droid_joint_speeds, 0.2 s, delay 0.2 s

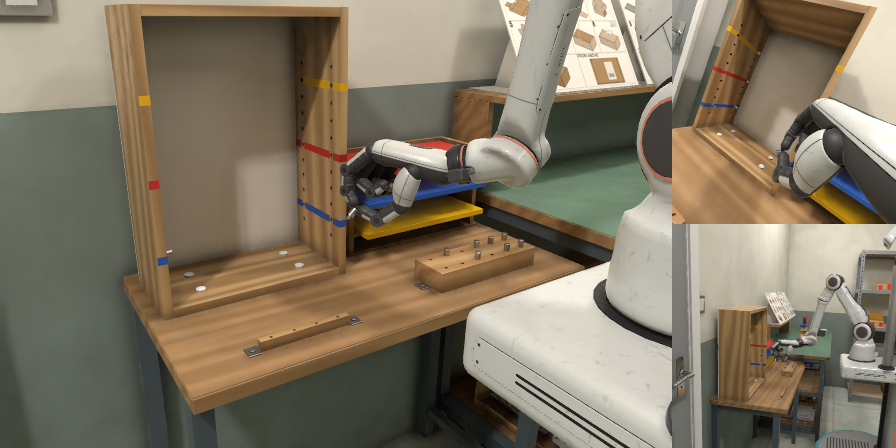R joints 19 29 136 -32 -74 45, 607 39 156, 45 39 -80, 79 25 56, 0, tips 25 53 154, 26 79 156, 9 62 100, -14 58 89, -30 57 81. Torso joints 515. Base. Camera -181 561 480, 80 -49 -35, -52 -85 0

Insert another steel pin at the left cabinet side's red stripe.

[-0.45, 0.11, -0.11, 0.44, -0.23, 0.49, 1.00, 0.000, 0.000, 0.000, 0.000, 0.000, 0.000, 0.000, 0.000, 0.000, 0.000, 0.000, 0.000, 0.000, 0.000, 0.000, 0.000, 0.000, 0.000, 0.00]
